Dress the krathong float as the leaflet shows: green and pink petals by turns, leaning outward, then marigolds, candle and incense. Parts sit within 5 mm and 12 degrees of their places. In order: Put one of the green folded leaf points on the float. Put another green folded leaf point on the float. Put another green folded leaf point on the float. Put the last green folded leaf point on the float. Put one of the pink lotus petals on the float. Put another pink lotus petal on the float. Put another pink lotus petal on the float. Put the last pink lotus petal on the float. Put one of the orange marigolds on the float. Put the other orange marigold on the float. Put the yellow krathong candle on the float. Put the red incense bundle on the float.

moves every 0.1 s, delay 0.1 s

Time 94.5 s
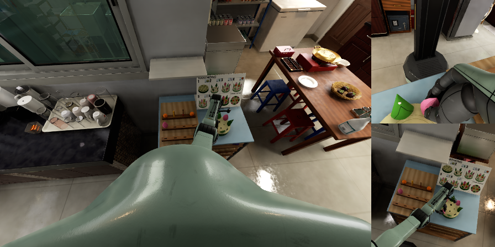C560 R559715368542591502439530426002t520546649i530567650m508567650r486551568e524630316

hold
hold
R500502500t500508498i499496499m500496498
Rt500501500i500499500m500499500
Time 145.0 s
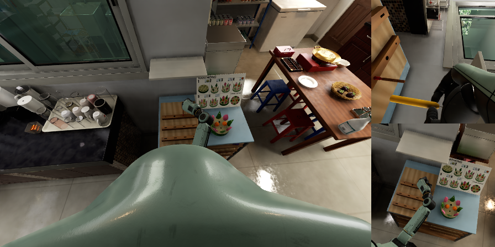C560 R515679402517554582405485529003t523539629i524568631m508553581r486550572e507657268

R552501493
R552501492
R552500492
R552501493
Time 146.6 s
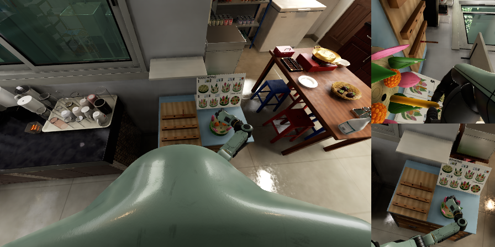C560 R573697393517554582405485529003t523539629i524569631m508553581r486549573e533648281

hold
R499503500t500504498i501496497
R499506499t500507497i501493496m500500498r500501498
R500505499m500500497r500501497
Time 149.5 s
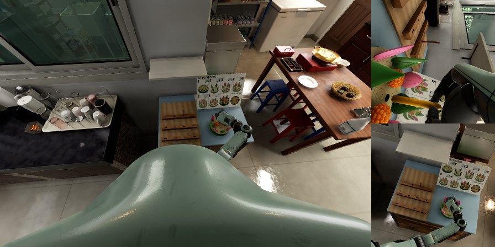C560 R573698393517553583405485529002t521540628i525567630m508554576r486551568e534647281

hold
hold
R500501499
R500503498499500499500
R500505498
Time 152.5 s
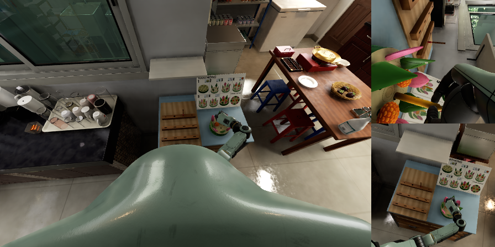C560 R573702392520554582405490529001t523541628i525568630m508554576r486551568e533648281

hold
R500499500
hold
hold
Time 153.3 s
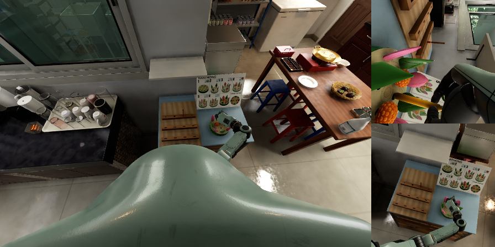C560 R573700392520554582405490529001t522541628i525567630m508554576r486551568e533648280

hold
hold
hold
R501502501500500499500
R501504501499500498500
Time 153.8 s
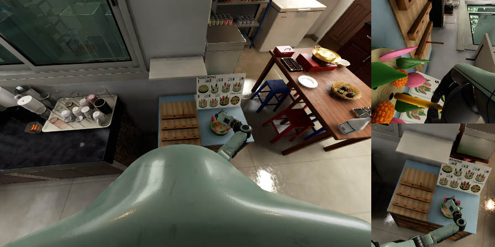C560 R573700392520554582405490529001t522541628i525567630m508554576r486551568e533648280

R500505501
R500505501
R501505500
R500505500
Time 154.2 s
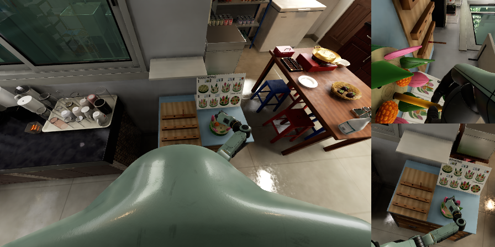C560 R573702392520555581405492529001t522541628i525567630m508554576r486551568e533648281

R500500500
hold
hold
hold
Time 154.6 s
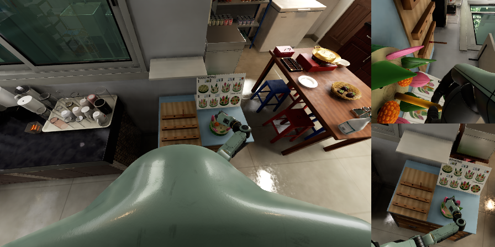C560 R573702392521555581405492529001t522541628i525567630m508554576r486551568e533648281

hold
hold
R500499500
R499498500500500499500
R497498499502500496500
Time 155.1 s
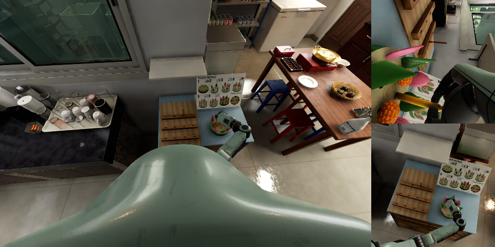C560 R573702392521555581405493529001t522541628i525567630m508554576r486551568e533648281

R495499498503500493500
R496500498502500495500
hold
hold
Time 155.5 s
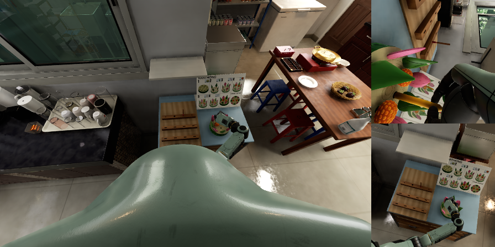C560 R572701392524551583404498529001t522541628i525567630m508554576r486551568e530650279

hold
hold
hold
R500501500
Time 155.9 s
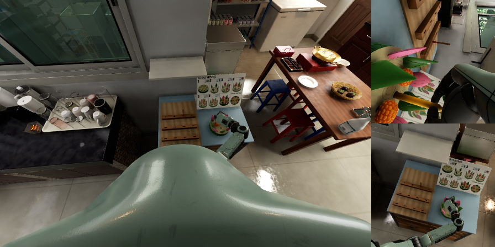C560 R572701392524551583404498529001t522541628i525567630m508554576r486551568e530650279

R500502500
R500503500
R500503500
R500505500
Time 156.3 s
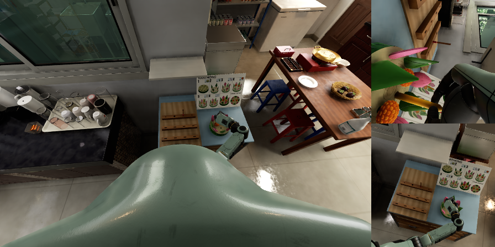C560 R572702392524551583404498529001t522541628i525567630m508554576r486551568e530650279

R500500500
hold
hold
hold
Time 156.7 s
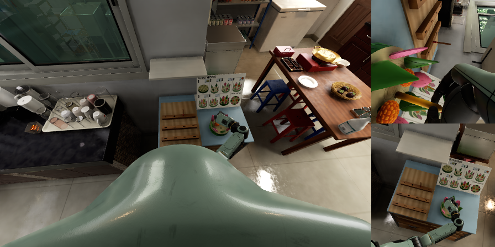C560 R572702392524551583404498529001t522541628i525567630m508554576r486551568e530650279

hold
hold
hold
R500499500
R500498500
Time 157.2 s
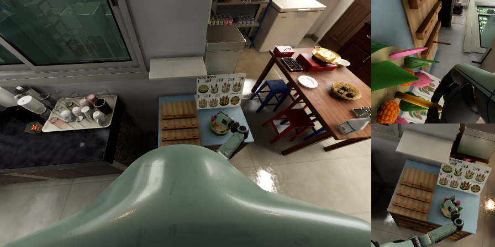C560 R572702392524551583404498529001t522541628i525567630m508554576r486551568e530650279

R499498500502500500500
R499499500503500499500
R499502500503500499500t501505499
R500504500
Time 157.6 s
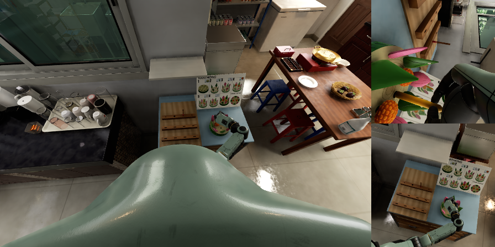C560 R572702392525548584404498529001t522541628i525567630m508554576r486551568e530650278

R500505500
R500505500
R499506500
R500505500t501506498i501493496
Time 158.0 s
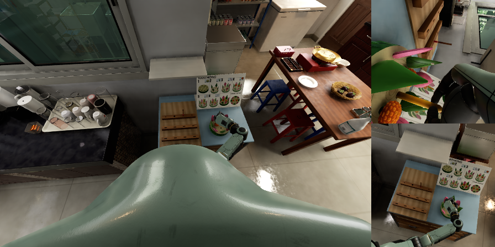C560 R572704392525547584404498529001t522541628i525567630m508554576r486551568e530650279

R500505500
R500506500
R500506500
R500506500
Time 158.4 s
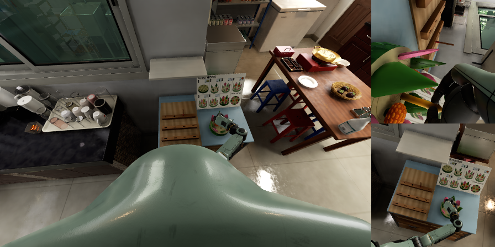C560 R572706392525547584404498529001t522541628i525567630m508554576r486551568e531649279

R500505500
R500503500
R500501500
hold
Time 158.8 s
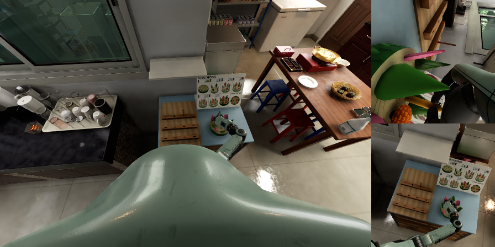C560 R572708392525547584404498529001t522541628i525567630m508554576r486551568e531649280

hold
Rt501505499i501495498
Rt500501499i500498499
Rt500499500i500501500
hold
Rt500499500i500501500
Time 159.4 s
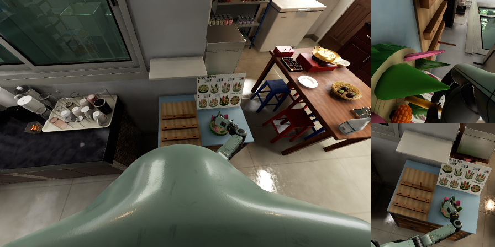C560 R572708392525548584404498529002t522540629i524568631m508554576r486551568e531649280

Rt500499500i500501500
Rt500496500i499504500
Rt500493501i499509500m500499504r500499504
Rm500499507r500498507
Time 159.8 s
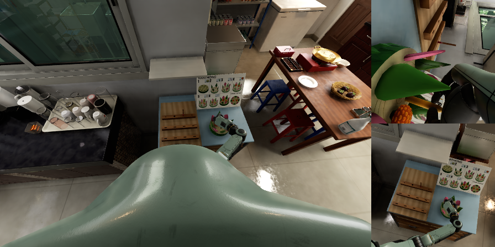C560 R572708392525548584404498529006t522538628i524571631m508554576r486551568e531649280

Rt500498500m500500507r500497508
Rm500500507r500499506
Ri500501500m500500506r500499505
R500499500m500499506
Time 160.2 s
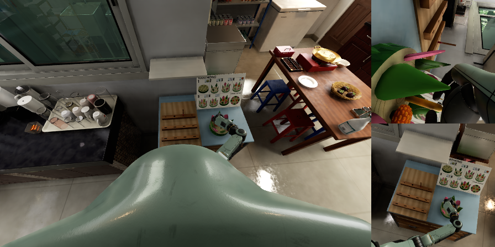C560 R572708392525548584404498529012t522534629i523577631m508553585r486549577e531649280

R500493500
R499486500
R499479500
R495475501499499500500
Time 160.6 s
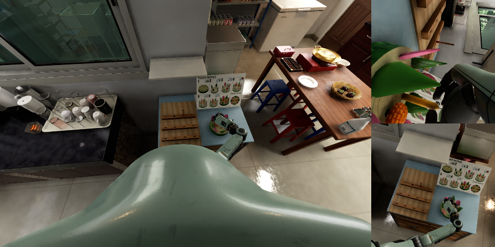C560 R572704392525548584404498529012t522534629i523578631m508552590r486548579e530650278

R485474504499498501500
R473476507499498502500i500499500
R462482509498496503500t500502499i500497499m500500499r500500499
R454487510497495503500t500501500i500499500m499500500r500500501
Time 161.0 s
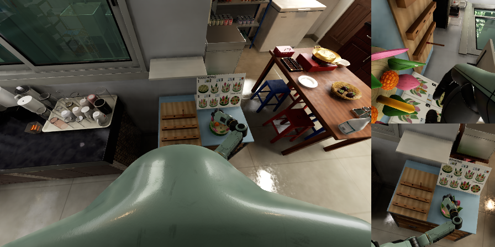C560 R563693394521550584404496527012t522534629i523578631m508552590r486548579e524652277

R451492511497495504500t500501500
R451496511498494504500
R452497511498494504500
R451499511497494504500
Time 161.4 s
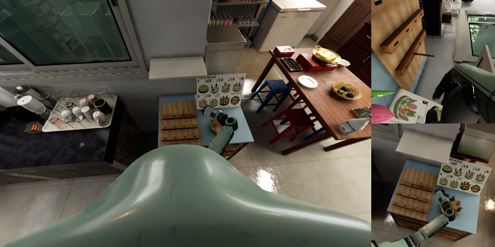C560 R541690399512555583402493519010t522535629i524577631m507552589r486548580e518653277

R451499511497494504500
R451500511497494504500
R451501511497494504500
R451502511497494504500
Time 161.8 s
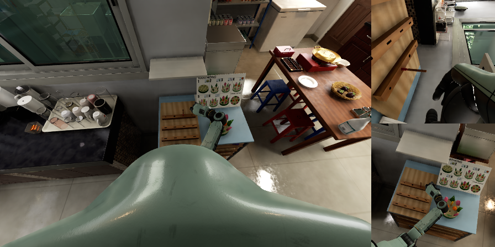C560 R519690404502559580401488512010t522535629i524577631m507552589r486548580e513653280

R453504511497495503500
R457506510497495503500
R465509508
R474511506500498501500
